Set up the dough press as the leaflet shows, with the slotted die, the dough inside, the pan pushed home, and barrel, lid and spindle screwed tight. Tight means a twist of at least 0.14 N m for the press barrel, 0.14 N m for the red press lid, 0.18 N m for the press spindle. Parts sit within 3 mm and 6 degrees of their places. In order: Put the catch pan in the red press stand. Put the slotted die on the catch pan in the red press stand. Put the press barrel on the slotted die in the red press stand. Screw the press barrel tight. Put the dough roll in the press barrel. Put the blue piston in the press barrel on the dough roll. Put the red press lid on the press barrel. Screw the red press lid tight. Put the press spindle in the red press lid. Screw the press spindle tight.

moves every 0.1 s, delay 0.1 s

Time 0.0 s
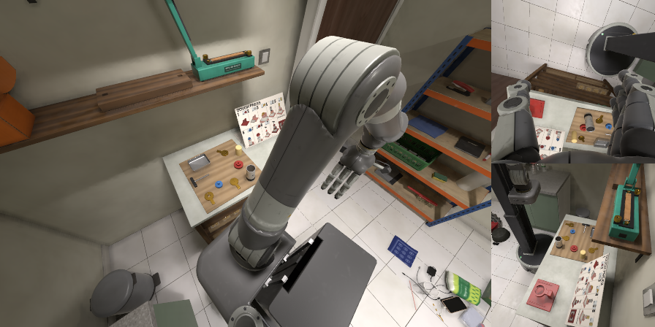C552 R602647348500600500429500429153t500408676i530590678m500590678r470590678e530526304

hold
R494500508500497500500
R484500521500493500500
R472500534500490500500
R464500541500487500500
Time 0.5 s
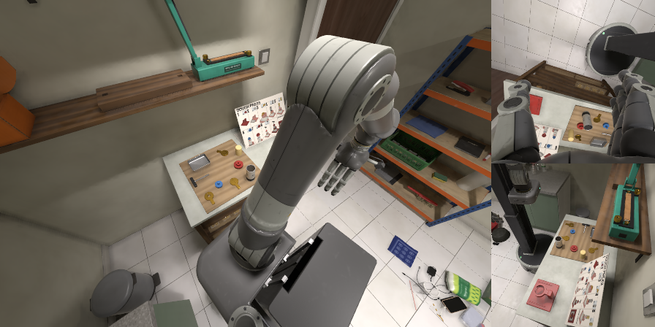C552 R597647354500600500435500424153t500408676i530590678m500590678r470590678e529526305

R455500546500484500500
R445499550500482500500
R437499549500481500500e487499506
R433500545500481500500
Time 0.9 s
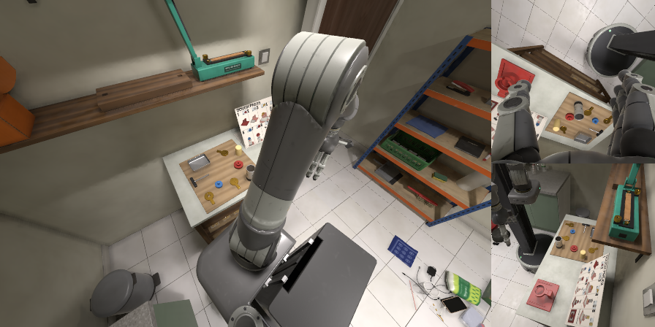C552 R572647377500600499459499409153t500408676i530590678m500590678r470590678e522526309

R430500539501480500500
R427500535501480501500
R424500529500480501500
R422500523500480501500
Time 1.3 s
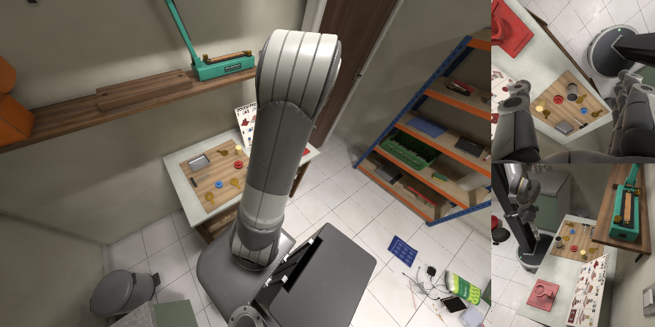C552 R544647391500600499485500401153t500408676i530590678m500590678r470590678e517526312

R420500516501480501500e486500502
R420500510501481500500e487500501
R420499504500481500500
R419500498500480501500
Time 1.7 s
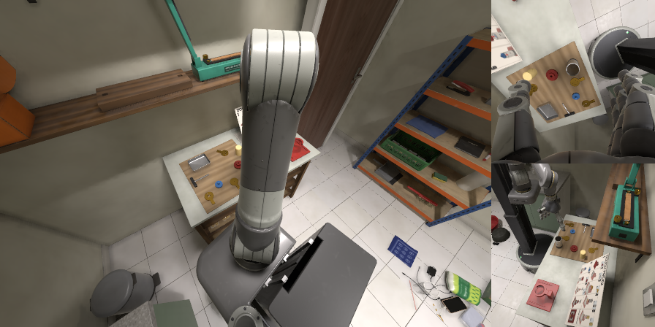C552 R504647398501600500519499402153t500408676i530590678m500590678r470590678e508526314

R420500492500480501500
R421500486500480501500
R423500480500481501500
R426500475500481501500
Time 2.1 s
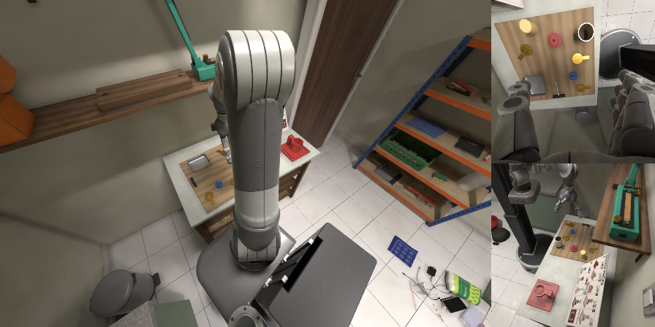C552 R472647393501600500545499411153t500408676i530590678m500590678r470590678e502526314

R436500473500483501500e489500498
R448500474500486501500
R460500478500489501500
R467500481500491501500
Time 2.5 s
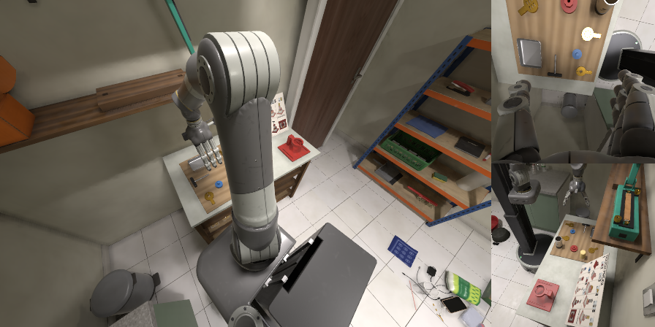C552 R446647382501600500565500424153t500408676i530590678m500590678r470590678e496526313

R478500486500494501500
R491500494
hold
hold
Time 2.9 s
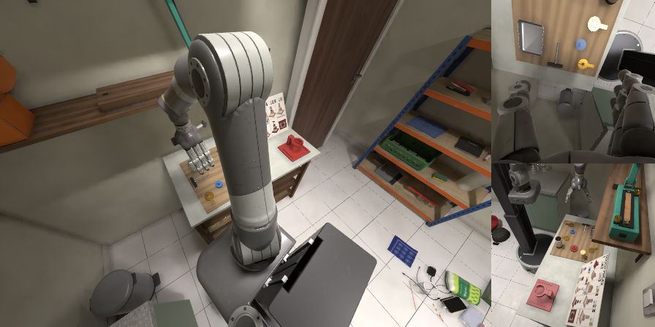C552 R438647377500600500570500429153t500408676i530590678m500590678r470590678e493526312

hold
R500499500500499500500 B500500497
B500500488
B500500475
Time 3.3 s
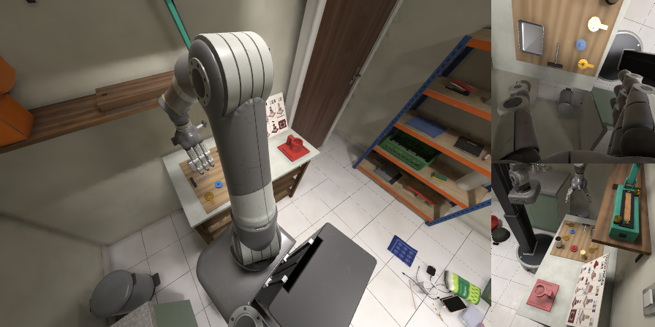C552 R438647377500600500571500430153t500408676i530590678m500590678r470590678e493526312

R501500501 B500500463
B500500452
R501500501 B500500443
B500500435
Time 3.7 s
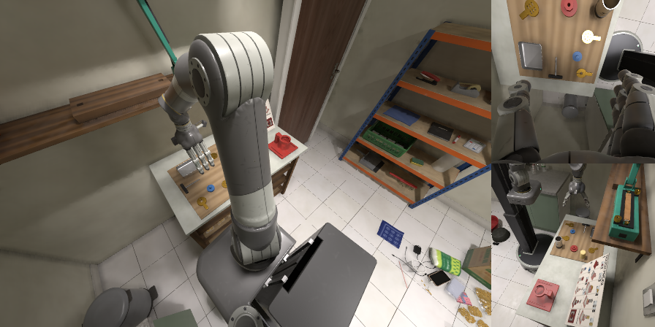C552 R438647377500600500571500430153t500408676i530590678m500590678r470590678e493526313

R501500501500501500500 B500500430
B500500427
B500500425
B500500425
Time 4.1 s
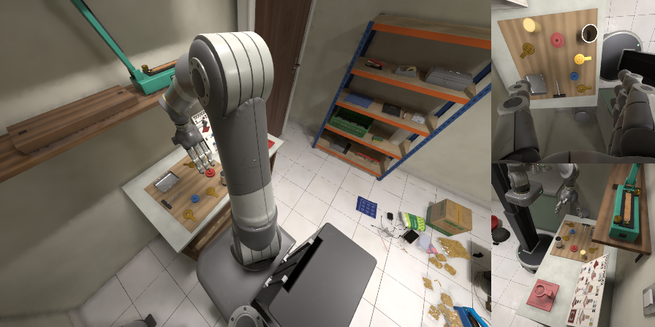C552 R439647377500600500570500429153t500408676i530590678m500590678r470590678e493526313

B500500427
B500500432
B500500439
R500500499 B500500447
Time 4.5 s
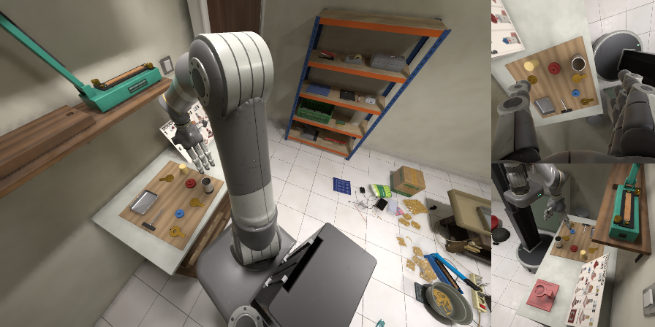C552 R439647377500600500570500429153t500408676i530590678m500590678r470590678e492526312

B500500457
R499500499 B500500468
B500500481
B501500492
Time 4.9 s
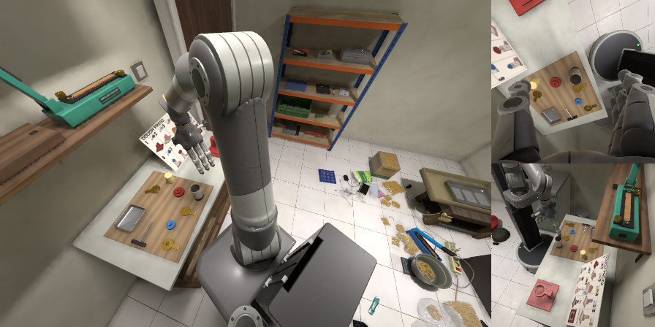C552 R438647377500600500570500429153t500408676i530590678m500590678r470590678e493526312

R499500499500499500500 B510500499
B525500501
B537500501
B539500500
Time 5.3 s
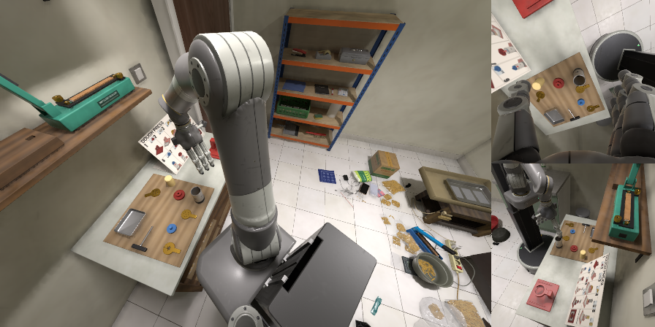C552 R438646377500600501571501430153t500408676i530590678m500590678r470590678e494526311

B531500500
B516500500
hold
hold
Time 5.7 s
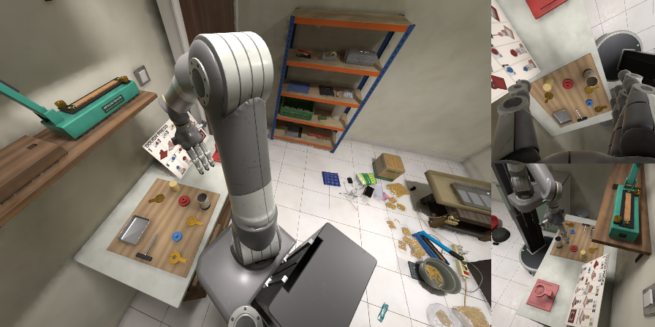C552 R438647377500600500571500430153t500408676i530590678m500590678r470590678e493526312

hold
hold
hold
hold
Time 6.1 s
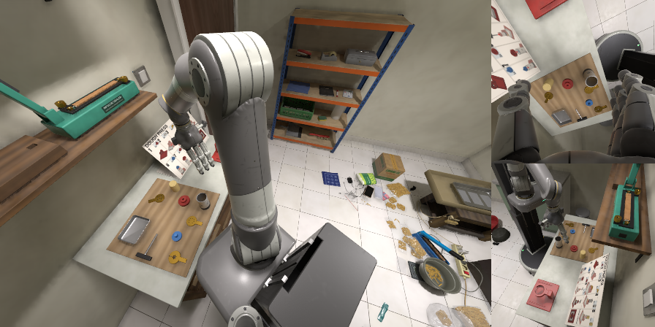C552 R438647377500600500571500430153t500408676i530590678m500590678r470590678e493526312

hold
hold
hold
R500499500
Re501505496
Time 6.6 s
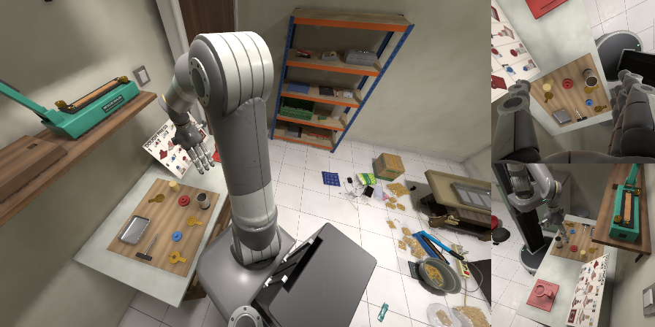C552 R438647377500600500571500430153t500408676i530590678m500590678r470590678e493526312

Re502510494
Re503512493
Re502513492
Re502515492
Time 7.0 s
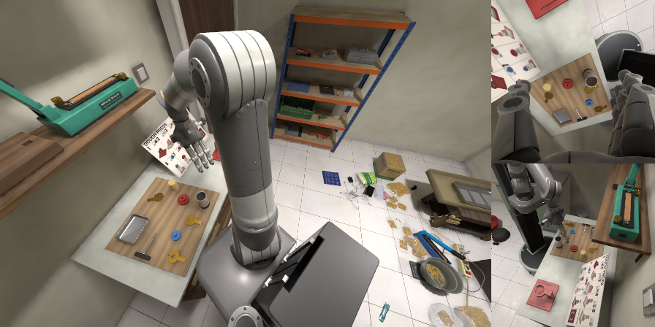C552 R438641377500600500571500430153t500408676i530590678m500590678r470590678e494526309

Re503516492
Re503517492
Re502517492
Re502517493
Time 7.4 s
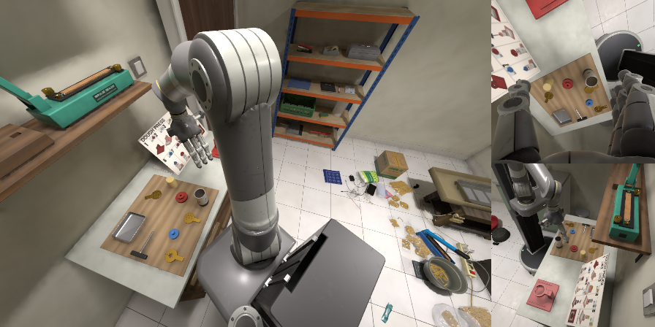C552 R438633377500600500571500430153t500408676i530590678m500590678r470590678e495525306

Re502515494
Re501513495
R500501500e501511497
Re501508498
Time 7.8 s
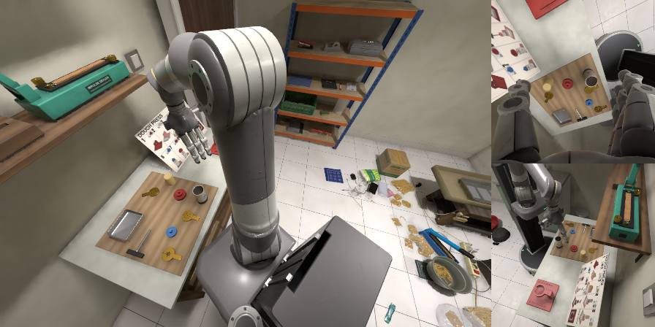C552 R438626377500600500571500430153t500408676i530590678m500590678r470590678e496523304

hold
hold
hold
hold
R490500492500497500500t500503500i500499500m500499500r500499500
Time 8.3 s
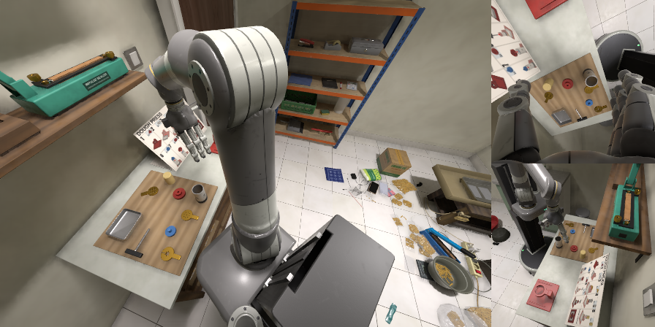C552 R438624377500600500571500430153t500408676i530590678m500590678r470590678e496523303

R477501482500492500500t500508503i500496501m500496501r500496501
R464510473500487500500t500503500i500497500m500497500r500497500
R455520467500481500500t500507502i500496501m500496501r500496501
R452527465500475500500t500519505i500491503m500491503r500491503
